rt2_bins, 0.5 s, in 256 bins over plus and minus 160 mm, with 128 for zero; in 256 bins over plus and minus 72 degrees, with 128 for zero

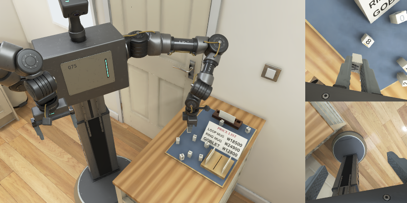R 336 -193 432, 0 0 -100, 0 -100 0, 110. L 324 430 91, 0 0 -100, 89 -46 0, 17. Base. Camera 1027 -174 1129, -65 35 -68, 47 88 0

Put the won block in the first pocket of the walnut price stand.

0 128 128 128 128 128 128 0 140 191 169 128 128 190 255 128 128 128
